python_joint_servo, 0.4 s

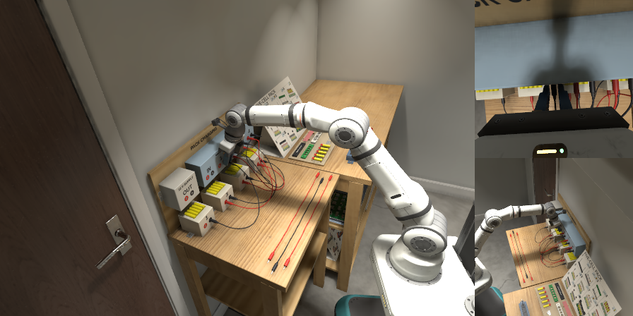R joints 22 33 65 0 62 1, 708 -259 174, 32 -13 -94, -38 -92 0, 16. Torso joints 361. Base. Camera 454 681 821, 18 -81 -55, -98 -14 -12
arm.servo_j([0.379, 0.575, 1.133, -0.006, 1.081, 0.017])
arm.gripper.move(0.016)
torso.move(0.361)
base.move(0.000, 0.000, 0.000)

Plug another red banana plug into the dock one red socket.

arm.servo_j([0.379, 0.568, 1.131, -0.003, 1.092, 0.012])
arm.gripper.move(0.021)
